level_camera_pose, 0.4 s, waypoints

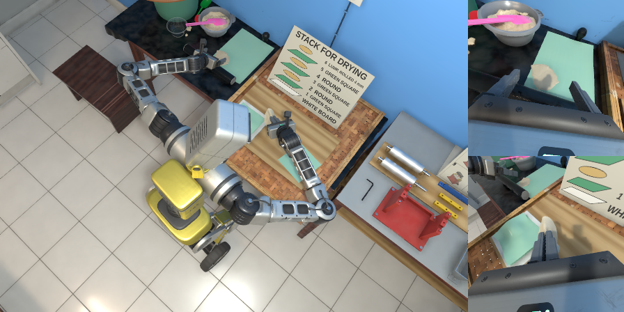R 222 1339 749, -23 56 80, 96 -1 29, 3. L -44 1383 1126, 43 57 70, 85 0 -53, 100. Base. Camera 1471, 3 92 39, 100 -4 0
R556835437477556580596499529003 L489846531543557570585500447100 B500500500

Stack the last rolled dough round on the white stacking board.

R533836443465556575590499544000
